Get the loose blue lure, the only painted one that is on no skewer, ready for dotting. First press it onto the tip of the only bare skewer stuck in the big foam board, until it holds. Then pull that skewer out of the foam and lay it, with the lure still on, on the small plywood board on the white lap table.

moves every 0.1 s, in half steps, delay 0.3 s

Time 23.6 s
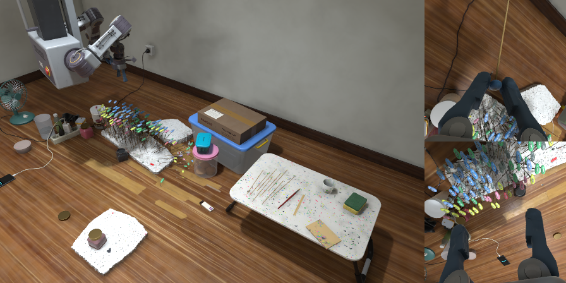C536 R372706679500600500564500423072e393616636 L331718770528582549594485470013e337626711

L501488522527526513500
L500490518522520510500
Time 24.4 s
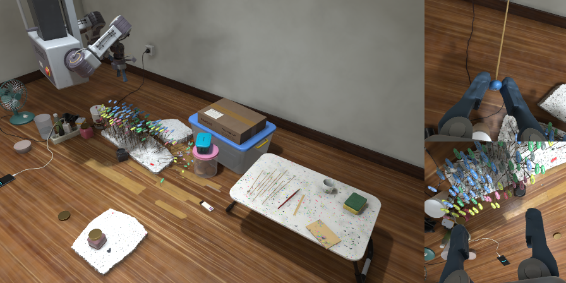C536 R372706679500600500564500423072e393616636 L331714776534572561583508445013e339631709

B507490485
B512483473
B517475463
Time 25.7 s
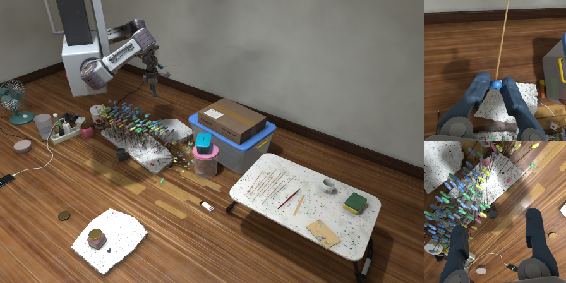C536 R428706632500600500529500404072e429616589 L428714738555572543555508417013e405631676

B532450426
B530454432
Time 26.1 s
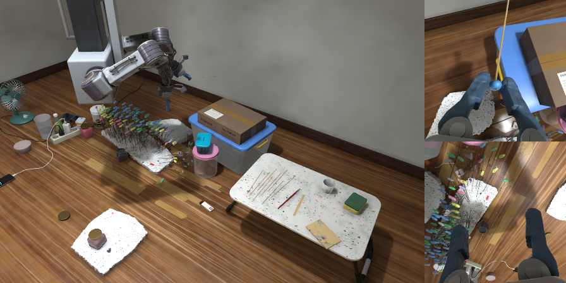C536 R451706595500600500506500400072e442616552 L476714698563572529534508406013e439631643

B520470456
B516477466
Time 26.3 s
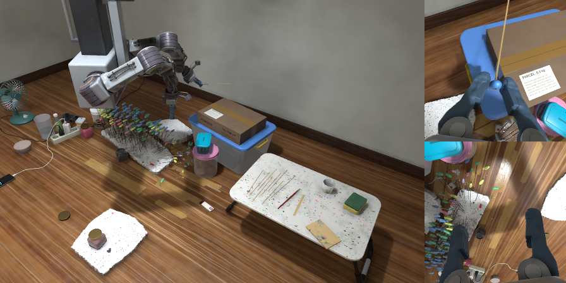C536 R458706578500600500496500400072e444616536 L493714677566572523525508403013e451631626

B511485476
B506492487
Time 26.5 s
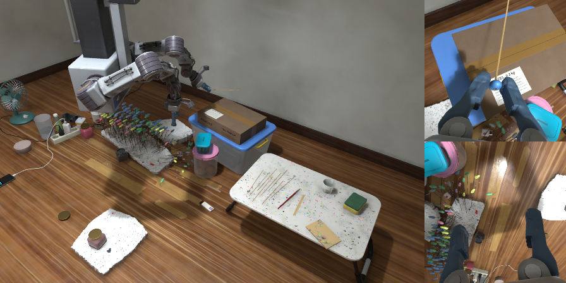C536 R462706564500600500488500401072e445616523 L504714661567572518517508402013e459631612

B504497494
B508500491
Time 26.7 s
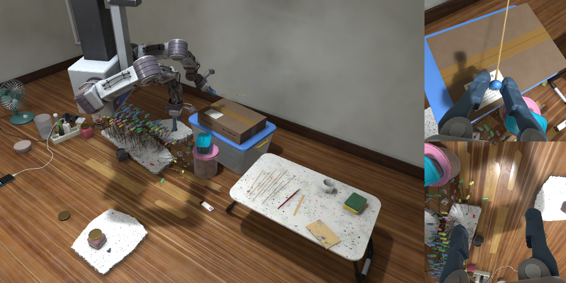C536 R464706555500600500484500401072e445616514 L510714650568572515513508401013e464631602

B516500480
B525498468
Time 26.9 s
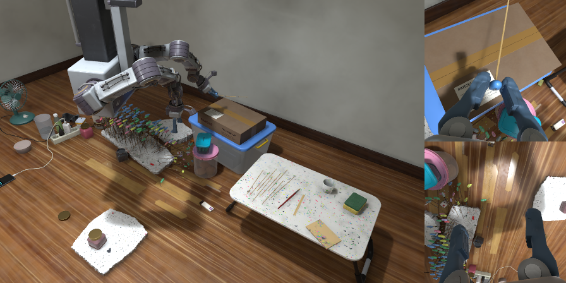C536 R464706553500600500482500402072e445616510 L512714647569572514511508401013e466631598

B533496458
B541495449
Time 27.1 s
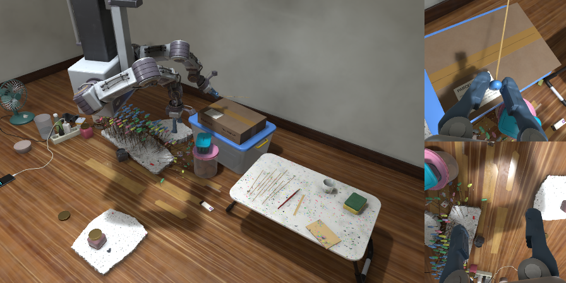C536 R465706553500600500481500402072e446616509 L514714646569572513509508401013e468631597

B548495441
B553494434
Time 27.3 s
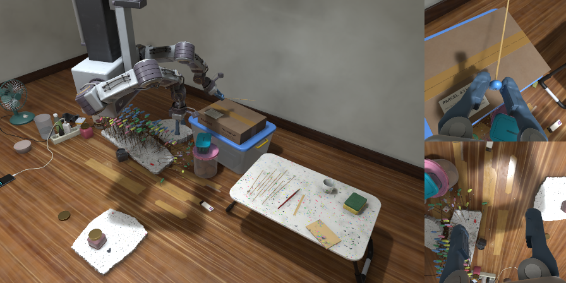C536 R470706547500600500475500403072e448616506 L524714638569572509504508400013e474631593

B557493428
B561492423
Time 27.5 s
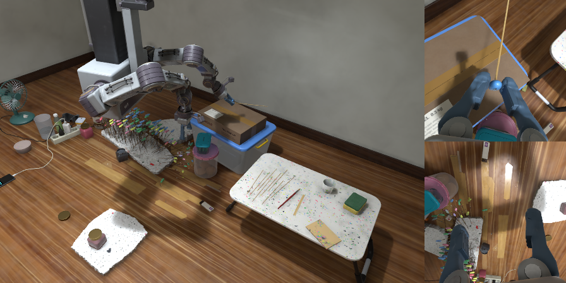C536 R479706535500600500466500406072e453616495 L542714619570572502494508401013e489631578

B563491420
B564491419
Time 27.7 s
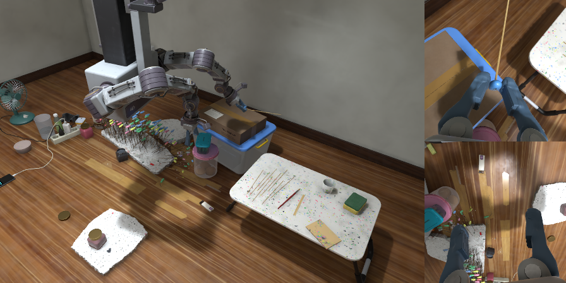C536 R487706523500600500456500410072e456616485 L558714600570572495484508402013e501631564

B564491419
B563492420
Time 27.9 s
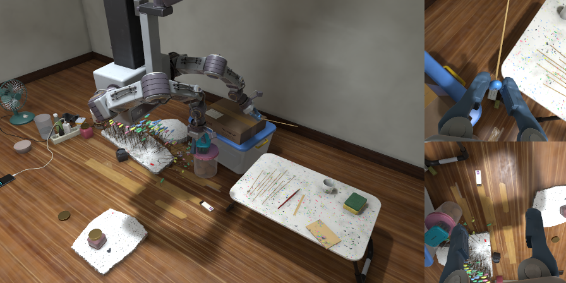C536 R492706511500600500448500414072e458616480 L570714582569572488475508404013e507631556

B560492424
B556493429
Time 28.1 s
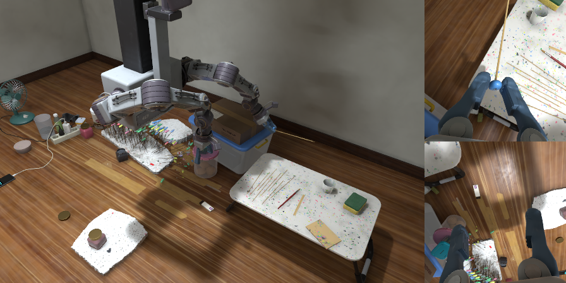C536 R497706494500600500438500421072e459616468 L584714555567572480464508407013e517631537

B551493435
B546494442
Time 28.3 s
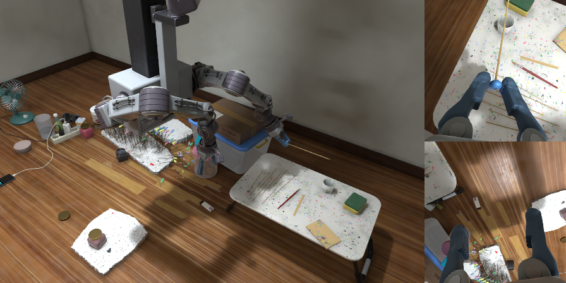C536 R501706478500600500429500429072e460616456 L594714528564572472453508412013e526631518

B539496450
B532497459
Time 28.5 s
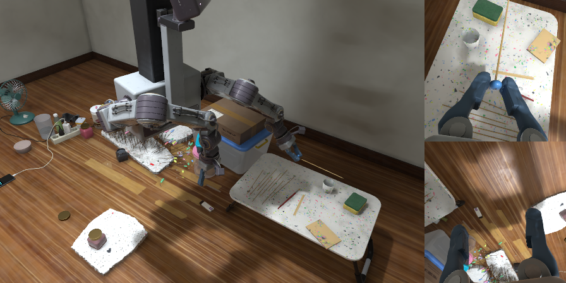C536 R502706463500600500422500437072e459616445 L600714503561572466444508417013e531631500

B524498470
B515499481
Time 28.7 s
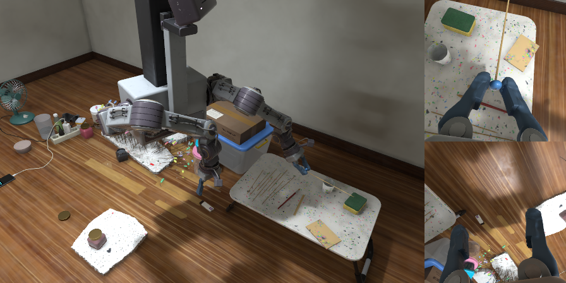C536 R502706451500600500417500443072e457616436 L602714483558572461438508422013e534631485

B506500492
hold
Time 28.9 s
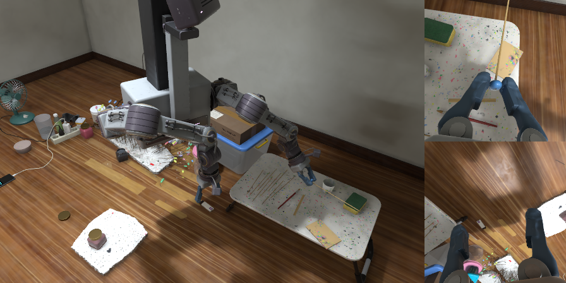C536 R501706443500600500414500448072e456616430 L603714469556572458433508426013e535631474

hold
hold
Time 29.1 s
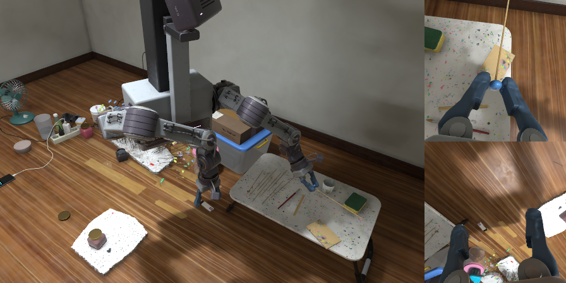C536 R501706440500600500413500450072e455616427 L603714463555572456431508428013e536631468

hold
hold
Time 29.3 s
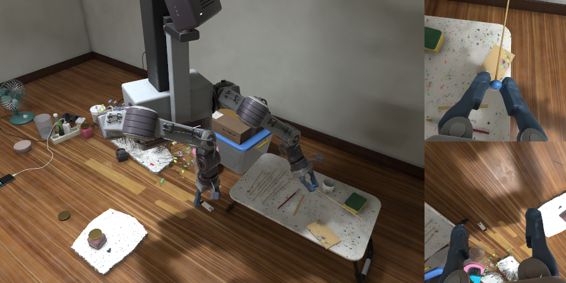C536 R501706441500600500413500450072e455616427 L603714465555572456431508428013e536631468

hold
hold
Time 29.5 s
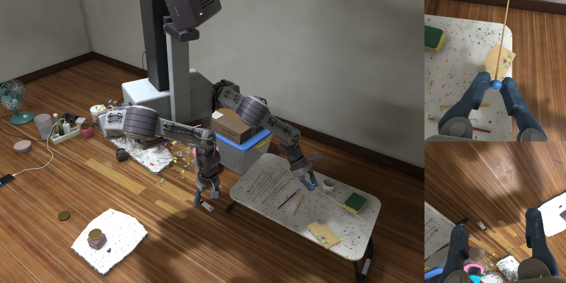C536 R501706441500600500413500450072e455616427 L603714465555572456431508428013e536631468

hold
hold
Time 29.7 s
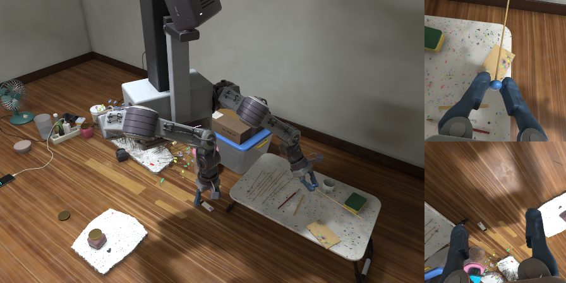C536 R501706440500600500413500450072e455616427 L603714464555572456431508428013e536631468

hold
hold
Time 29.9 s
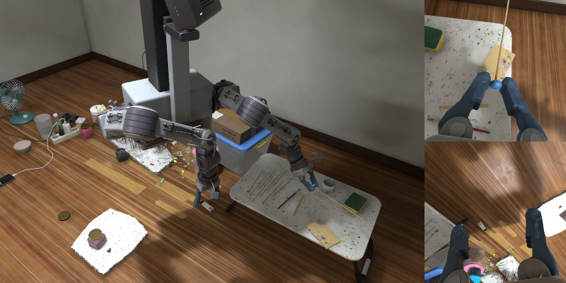C536 R501706441500600500413500450072e455616427 L603714465555572456431508428013e536631468

hold
L506520496
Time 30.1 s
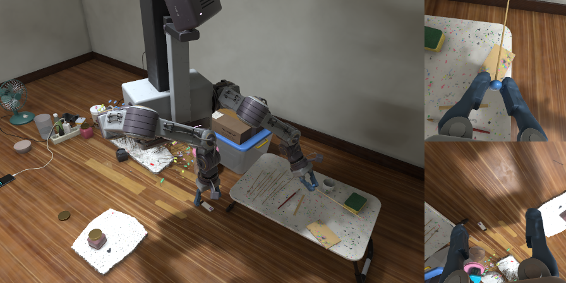C536 R501706441500600500413500450072e455616427 L603714465555572456431508428013e536631468

L511542490
L522572482
L526590477500502500500
